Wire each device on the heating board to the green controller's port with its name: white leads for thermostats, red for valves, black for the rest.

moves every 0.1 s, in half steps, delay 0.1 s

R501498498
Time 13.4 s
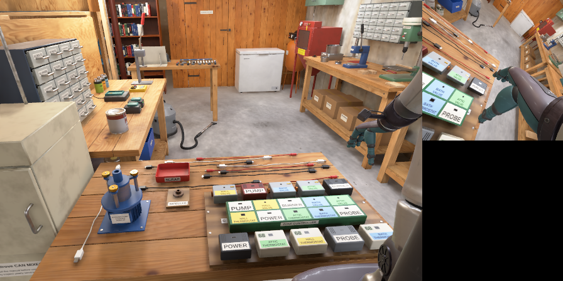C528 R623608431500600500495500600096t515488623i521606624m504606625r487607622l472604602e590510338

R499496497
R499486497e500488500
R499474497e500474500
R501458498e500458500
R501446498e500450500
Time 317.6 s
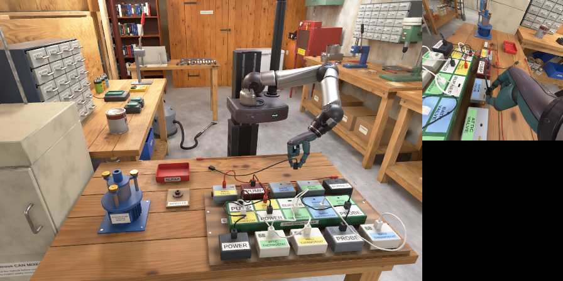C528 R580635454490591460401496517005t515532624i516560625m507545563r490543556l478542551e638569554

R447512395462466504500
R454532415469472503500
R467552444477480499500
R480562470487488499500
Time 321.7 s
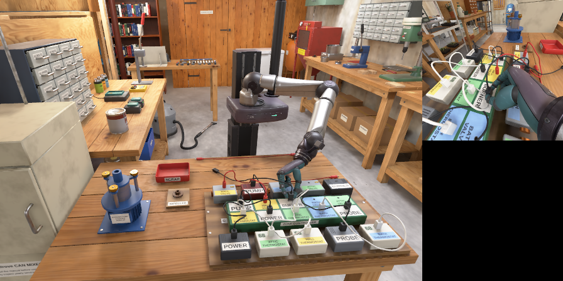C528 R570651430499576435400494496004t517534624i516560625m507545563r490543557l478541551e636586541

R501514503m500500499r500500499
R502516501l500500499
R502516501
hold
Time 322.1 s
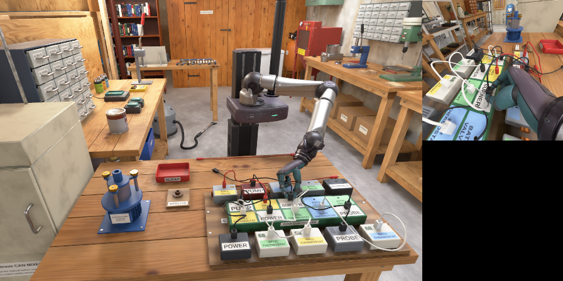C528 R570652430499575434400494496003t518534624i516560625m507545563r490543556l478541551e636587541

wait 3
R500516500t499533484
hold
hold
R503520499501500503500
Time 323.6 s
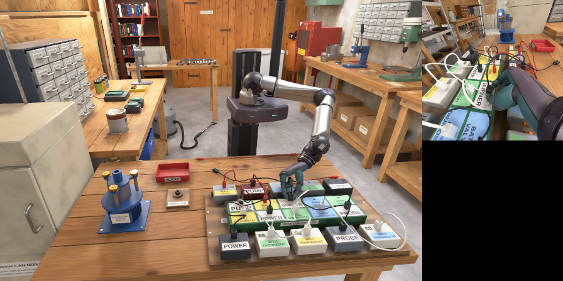C528 R571653430491575434400491504002t518536623i516562626m507545562r490543556l478541551e636596543

R493520497503460499500
R496508500503480499500
R500498500503504499500
R503492499503518499500
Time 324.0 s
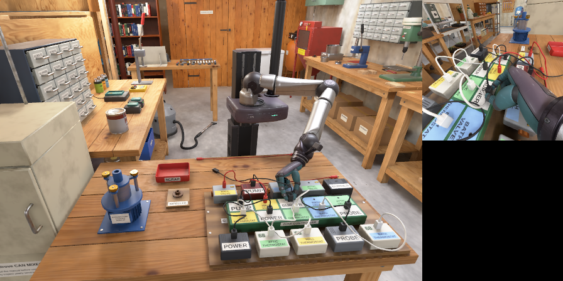C528 R570654430503575434401492486002t520536623i515561626m507545562r490543556l478541551e636585540

R503488499500518500500
hold
hold
hold
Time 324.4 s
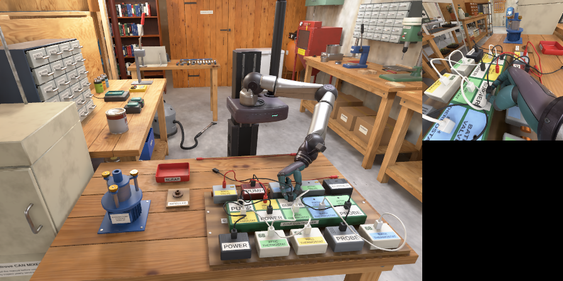C528 R570653430497576435400492496002t517536623i515562626m507545562r490543556l478541551e636591542

R499492502
hold
hold
R497498503t505532484
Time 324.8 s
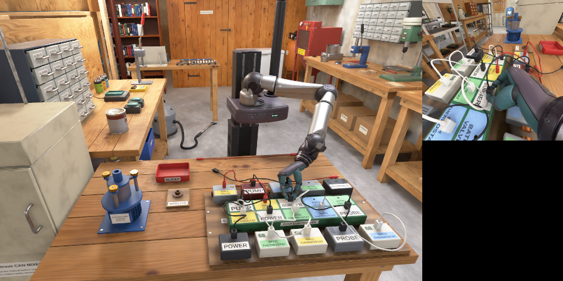C528 R570653430497576435400492496002t516536623i515562626m507545562r490543556l478541551e636591543

hold
hold
hold
Rt502521492i504476490
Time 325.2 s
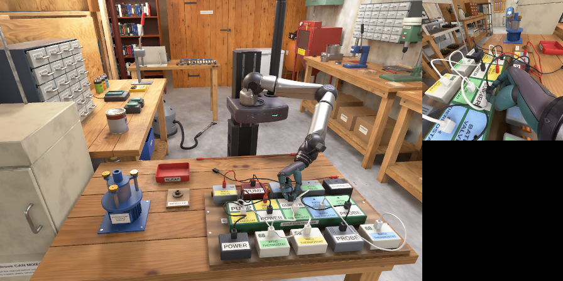C528 R570653430497576435400492495003t517536623i515562626m507545562r490543556l478541551e636591543

R499494502t500504499i501496499
Rt500498500i500502500
Rt500497500i500504500
Rt500494500i500505500m500500502r500499501l500499501
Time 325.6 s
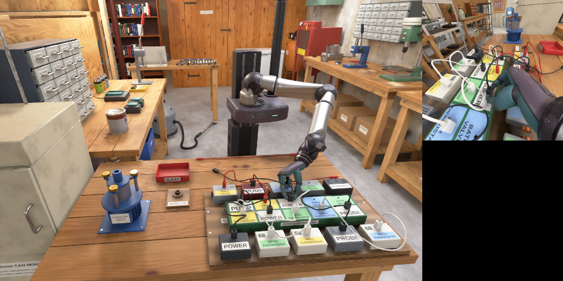C528 R570652430497576435400492495006t516533623i515564626m507545562r490543556l478541551e637591543

Rt500493500i500504499r500500503l501497503
Rt499495501i500502500m500498507r500499505l501498505
Rm500498508r500497505
Ri500499500m499499508r500498505
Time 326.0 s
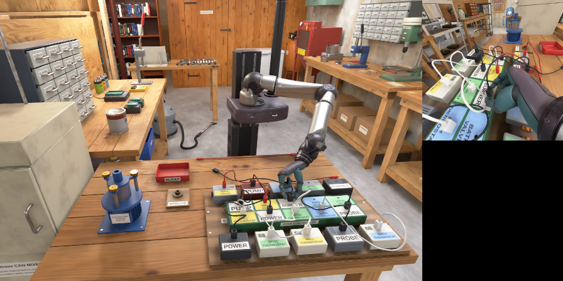C528 R571652430497576435400492495014t516527624i515568626m507544567r490542560l479539554e637591543

R497498501r500499504l500501503
R498492506r500500504l500500504
R498476516m500501502r500500502l500500503
R496454533504500501500r500500502
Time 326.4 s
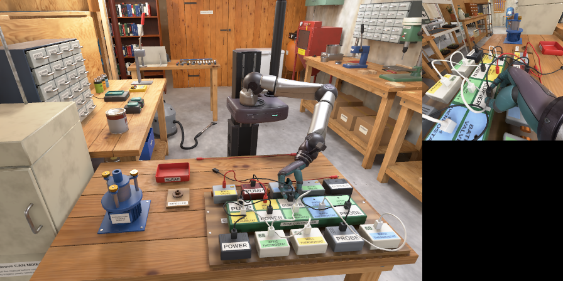C528 R570652430497576435400492496013t516527624i515567625m506543573r490540565l478539558e637591543

R490428548513496505500m500500501
R478406556524492510500
R457390560539486516500
R436388563550482520500
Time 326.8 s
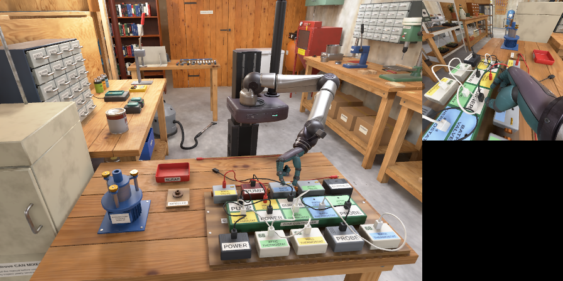C528 R569640438496581441401489492014t515527624i515567625m506543574r490540566l478539559e638579547

R416400570558480523500e470372494
R402422577559480524500e473412491
R392450586559480524500e478440489
R388472591559480524500e480462479
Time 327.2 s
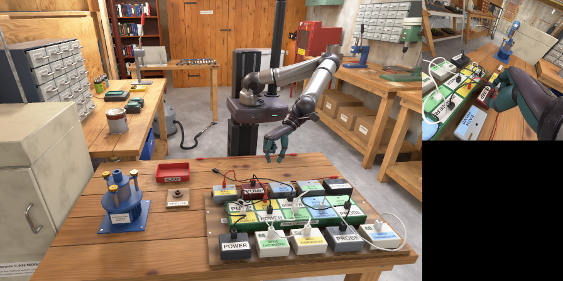C528 R555624451489595470405481475013t515527624i515567625m506543574r490540566l478539559e634556546

R385488594559480524500e481470473
R385498594559480524500e484486465
R385504594559480524500e480486458
R388516593559478526500
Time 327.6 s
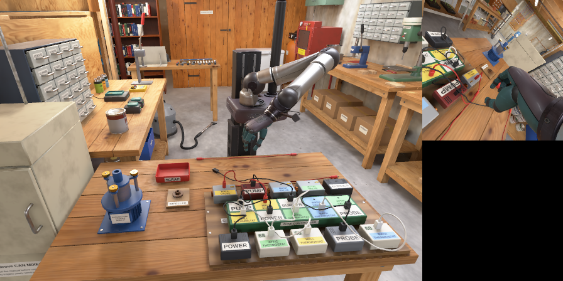C528 R535622468478597502412481458013t515527624i515567625m506543574r490540566l478539559e630550542

R393538591559478526500
R399562585559478524500
R410590574559480524500
R423606564558480523500
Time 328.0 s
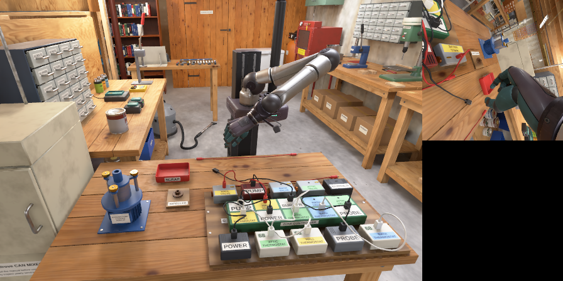C528 R517629484462587531421487441013t515527624i515567625m506543574r490540566l478539559e625549532

R438610553552482521500
R451604543543484517500
R464592531532488513500
R477576521520492508500
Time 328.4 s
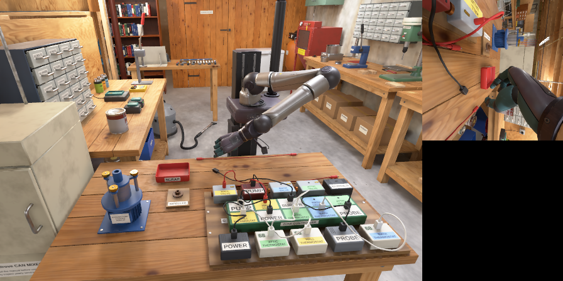C528 R506646494448569551428497430013t515527624i515567625m506543574r490540566l478539559e623566518

R489558511
R496540505
hold
hold
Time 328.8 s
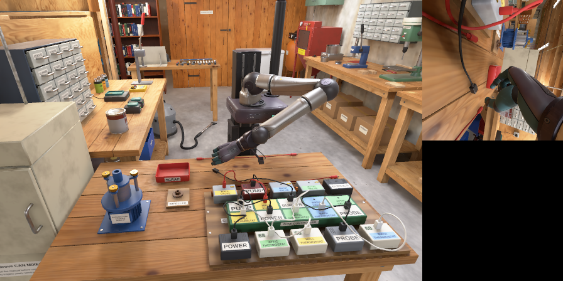C528 R504656496445564554430500428013t515527624i515567625m506543574r490540566l478539559e623578515

hold
R497500501
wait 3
R497518501497500503500
R497538501493500506500
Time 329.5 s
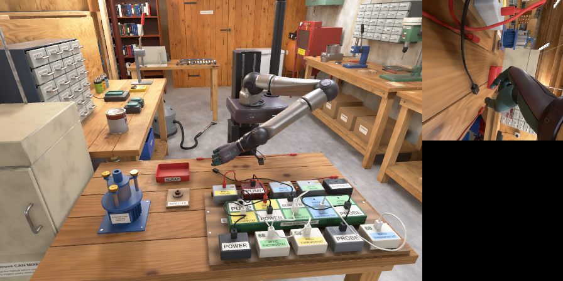C528 R504656495445564553430500428013t515527624i515567625m506543574r490540566l478539559e623578515

R497552501
R497550501
R497540501
R497526501
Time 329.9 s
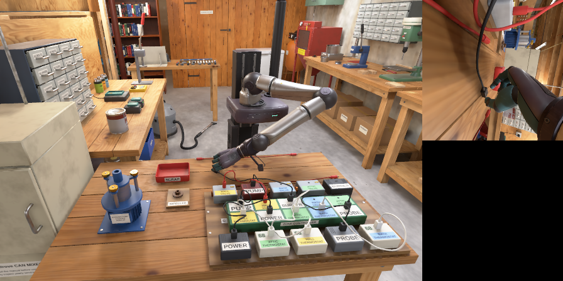C528 R504664495443564552430496428013t515527624i515567625m506543574r490540566l478539559e624588516

R497514501
hold
hold
R499500502
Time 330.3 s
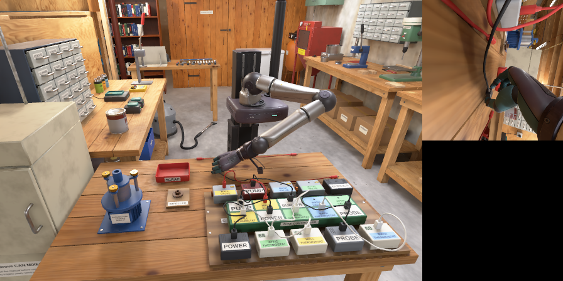C528 R504667495443564552430496428013t515527624i515567625m506543574r490540566l478539559e623591516

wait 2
Rt500505500i500495500
R497500501
Rt500505500i500495500
Rt500504500i500494500
Rt500504500
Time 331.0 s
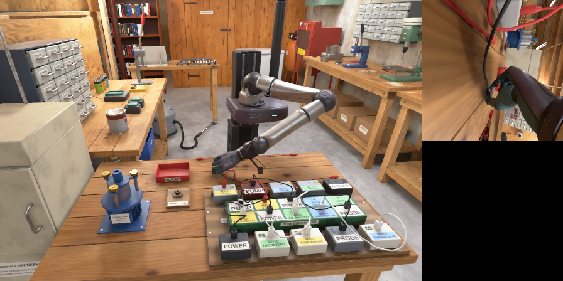C528 R504667495443564552430496428007t515531624i515563626m506543574r490540566l478539559e623591516

Rt500502499i500497499
Rt501508497i502492497m500500498r500500498l501500499
Rt501513495i502487495m500500497r500500497l501500497
Rt501515495i502487495
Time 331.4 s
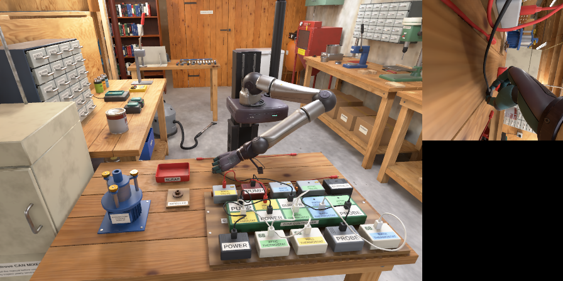C528 R504667495443564552430496428005t515532624i516561626m506543574r490541566l479539559e623591516

Rm500500497r500500497
R497498501m500500497r500500497l501500498
R497496501i502487496m500500497l501501498
R499486502m500500497r500500497l500500498
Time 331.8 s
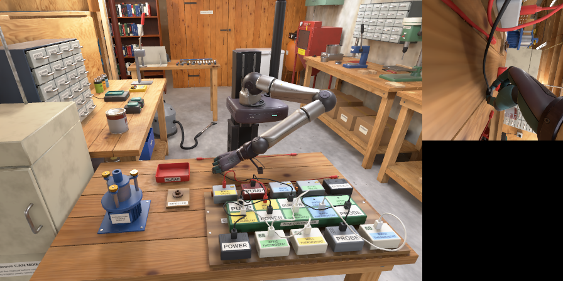C528 R504667495443564552430496428004t515533624i516560625m506544570r490540562l479539556e623591516

R499470502m500500497r500500497l500500498
R510446497493502497500
R526422493482506491500t502514496m500500497r500501497l500501498
R550404488471510486500
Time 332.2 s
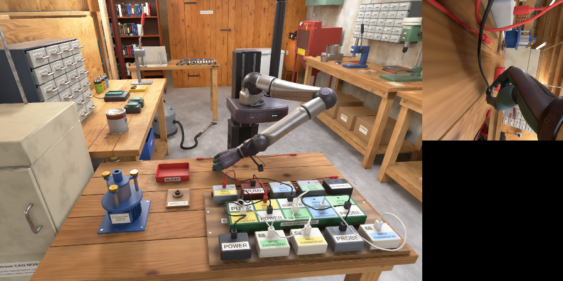C528 R504663495444565551430496429004t515533624i516560625m506544567r490540559l479540553e624587517

R571394483462514483500
R591402478458514481500m500501498r499501499l500501499
R607418474457516478500
R620444470455516478500
